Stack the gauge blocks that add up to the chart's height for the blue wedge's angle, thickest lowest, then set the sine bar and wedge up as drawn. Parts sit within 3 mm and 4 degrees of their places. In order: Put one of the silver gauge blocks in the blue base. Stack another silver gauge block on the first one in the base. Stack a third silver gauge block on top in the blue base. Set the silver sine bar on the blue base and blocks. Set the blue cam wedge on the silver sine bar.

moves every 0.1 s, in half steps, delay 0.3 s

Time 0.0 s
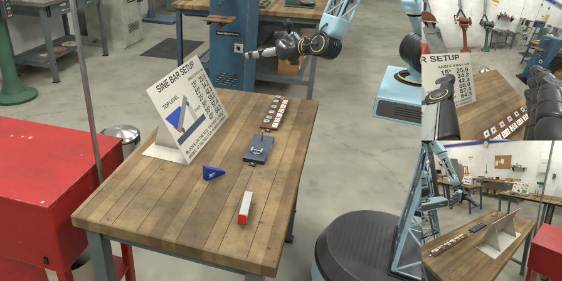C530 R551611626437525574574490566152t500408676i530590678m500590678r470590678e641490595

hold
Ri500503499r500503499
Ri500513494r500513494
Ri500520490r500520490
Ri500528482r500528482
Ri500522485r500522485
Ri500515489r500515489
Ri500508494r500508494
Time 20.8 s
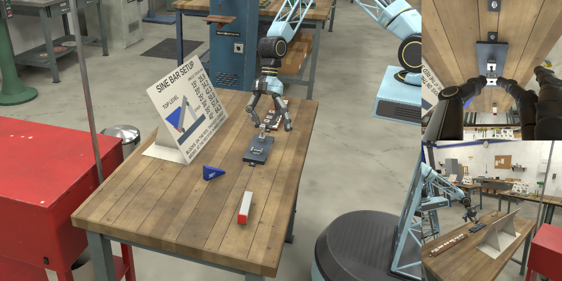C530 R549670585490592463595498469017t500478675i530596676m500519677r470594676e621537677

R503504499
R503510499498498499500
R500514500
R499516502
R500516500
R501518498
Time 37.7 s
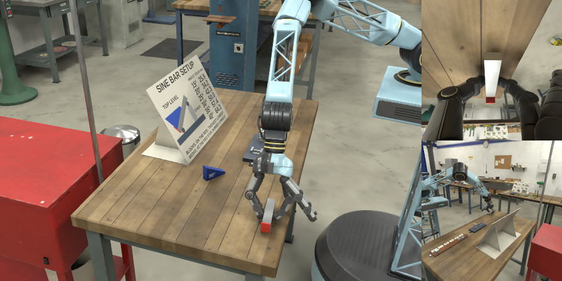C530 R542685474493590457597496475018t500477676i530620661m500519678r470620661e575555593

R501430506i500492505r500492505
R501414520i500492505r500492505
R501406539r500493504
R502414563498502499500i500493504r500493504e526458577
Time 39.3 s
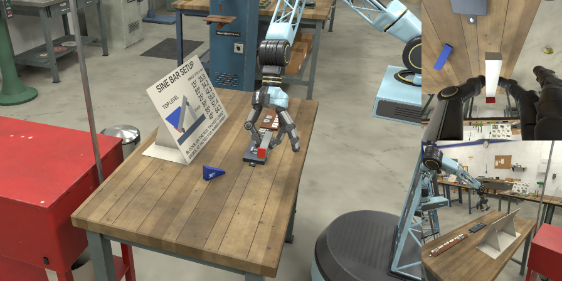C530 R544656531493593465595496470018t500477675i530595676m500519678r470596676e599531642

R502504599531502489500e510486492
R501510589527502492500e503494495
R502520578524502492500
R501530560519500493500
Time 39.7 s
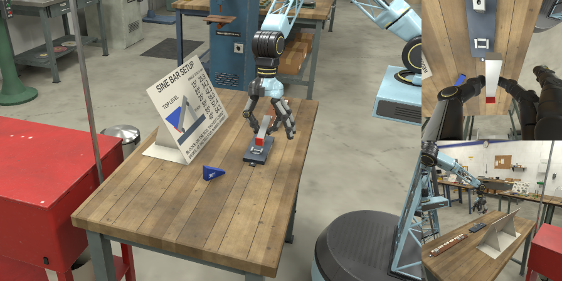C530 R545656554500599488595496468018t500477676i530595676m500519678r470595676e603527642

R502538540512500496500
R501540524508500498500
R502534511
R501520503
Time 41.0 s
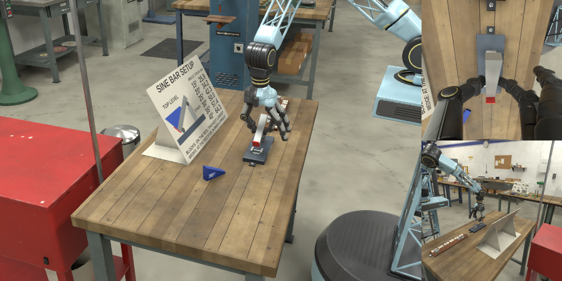C530 R545669571507600505594496466018t500477675i530595676m500519678r470595676e597532640

R500508500
R500510500
R500510500
R500508500
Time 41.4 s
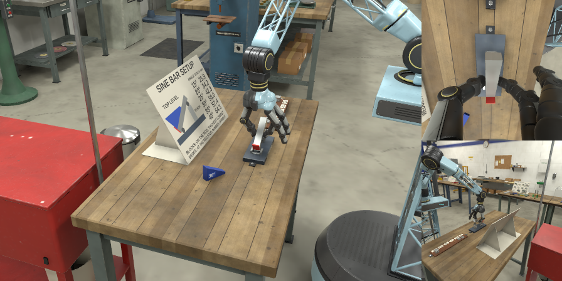C530 R545672571508600505594494466018t500477676i530595676m500519678r470595676e596534640

R500506500
hold
hold
R502504501t500513495m500480492
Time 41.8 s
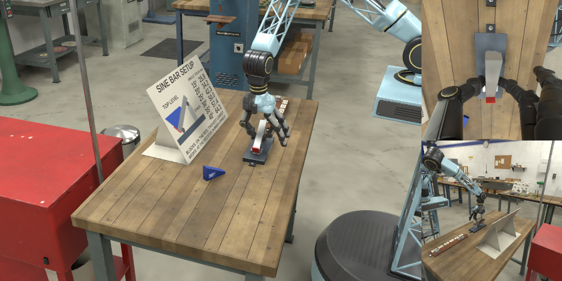C530 R545675571508600505594494466018t500477675i530595676m500519678r470595676e595535639

Rt500501500m500499500
Rt500499500m500501500
R502502501
R502500501t500499500
R500496500t500499500i500502499m500501500r500502499
R500482500t500495500i500504498m500505500r500504498
R498468499499502502500t500491500i500516492m500510500r500515492
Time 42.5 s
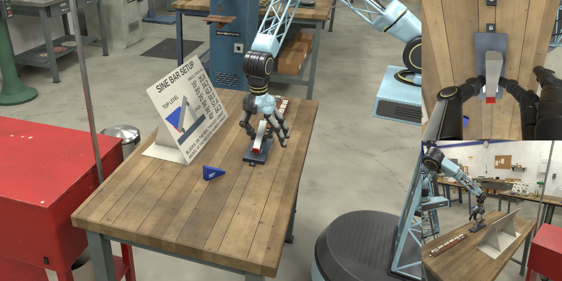C530 R545675571508600505594494466022t500476676i530595676m500521678r470595676e595535639

R489462488496506507500t500490500i500520489m500510500r500517491
R475466476491510513500t500494500i500516490m500506500r500516490e518480505
R463478466487514520500t500498500i500514490r500516489
R459490461482516524500i500511492r500512490
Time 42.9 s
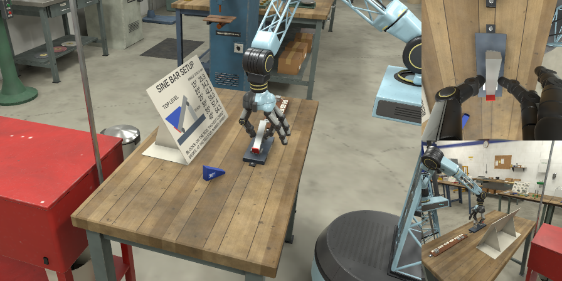C530 R544671571507600505594495465034t500470676i530604672m500527678r470603672e597532639

R455496459481518526500r500509493
R456500457481518526500i500504496r500503497
R455502456480518523500r500505496
R452504456479520522500i500501499
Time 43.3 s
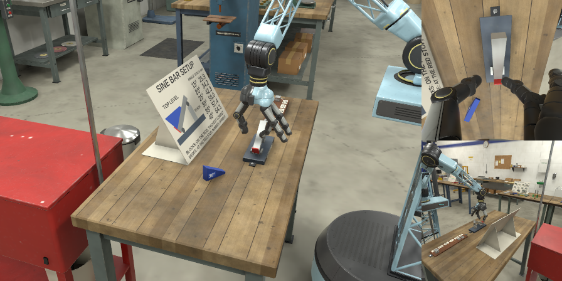C530 R536667563492600494589504455042t500466676i530622659m500531678r470621660e600528638

R447504453476522518500
R445504449477524513500r500501499e483506467
R441504447480524508500e475514465
R440504446481524504500e472520462
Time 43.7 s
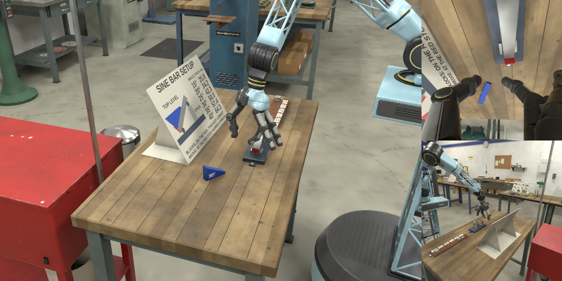C530 R526667553475595482581510442042t500466676i530624657m500531678r470624657e598527632

R443504445483522501500e470526469
R449504450487520498500e470532473
R455506456491516496500e472530474
R463508461493514496500e474528474
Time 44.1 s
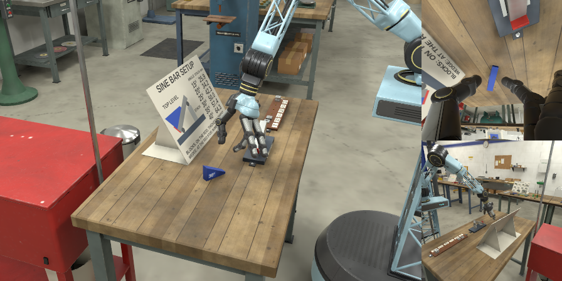C530 R513668542468591473569503428042t500466676i530625657m500531678r470625657e592531625

R471512471496508499500e479524477
R482516481497504501500
R489510491
hold
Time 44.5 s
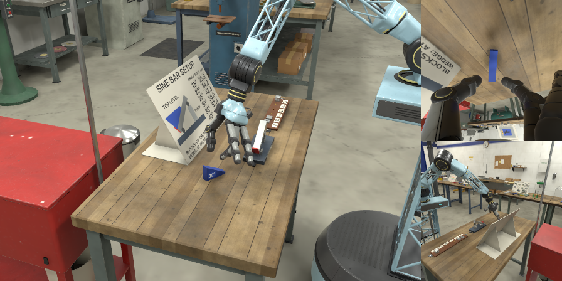C530 R504669532468590471560496420042t500466676i530625657m500531678r470625657e587538620

hold
R502500501
R500504500t500502500m500498500
R499514497t500505500m500495500
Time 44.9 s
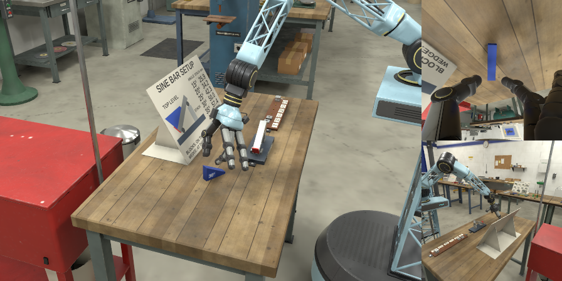C530 R502671530467590471559496420042t500466676i530625657m500531678r470625657e586539619

R501528496500502500500t500505500
R502538497t500507498i500498502m500490497r500498502
R501542498t500501500i500501500m500499500r500499500
R500538500t500504499i500499501m500494499r500499501
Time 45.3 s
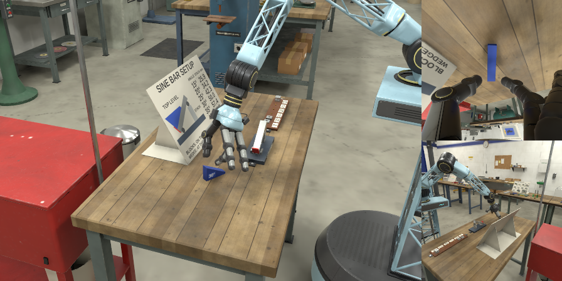C530 R502673530467590471559496419037t500469676i530625657m500529678r470625657e585541617

R500532500t500500501i500501499m500503502r500500499
R502524501m500502501r500504496
R502518501r500504497
Rt500499500r500503497
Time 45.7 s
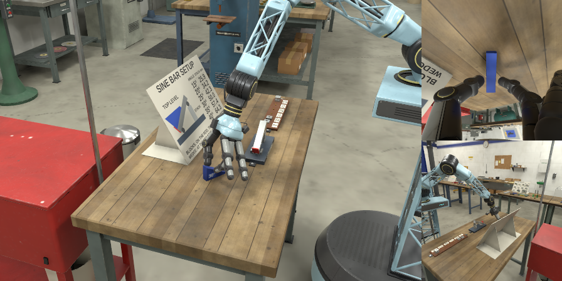C530 R502682530467590471559496419027t500472675i530624658m500523677r470622660e582544614

R500504500r500503497
Rr500501499
hold
R500498500t500502500i500502498m500498500
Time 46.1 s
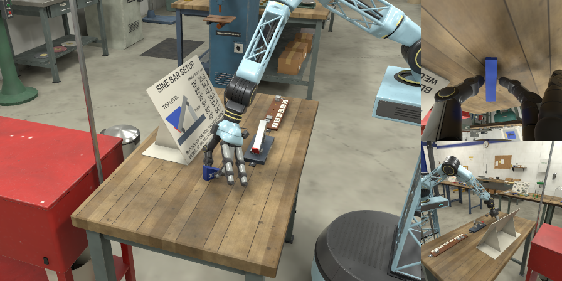C530 R502685530467590471559496419030t500472676i530623659m500526678r470624658e581545613

Rt500505500m500495500
hold
Rt500505500m500495500
Rt500505500m500495500
Rt500499500m500495500
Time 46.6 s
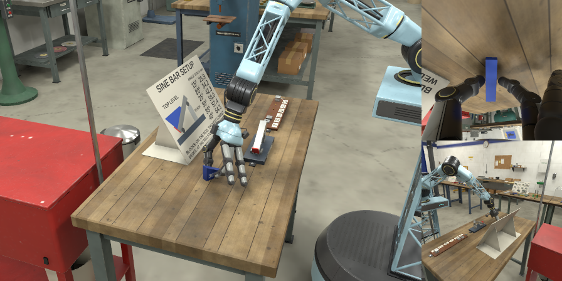C530 R502685530467590471559496419024t500475676i530622659m500522678r470625657e581545613

Rt500499500m500494500
Rt500506498i500502498m500492497r500499501
Rt500517494i500499501m500479490r500494505
Rt500526489i500495504m500467482r500493506
R500496500t500526488i500492506m500465480r500493506
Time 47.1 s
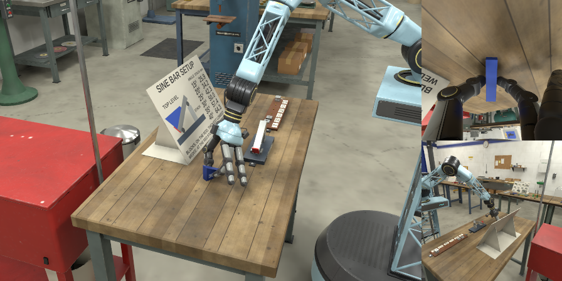C530 R502685530467590471559496419019t500475676i530622659m500518679r470625657e582545613

R500484500t500526488i500491507m500464480r500492506
R500466500i500492506r500492506
R501444503500496500500t500525489i500492505r500492506
R504428505500492500500i500494504r500492505
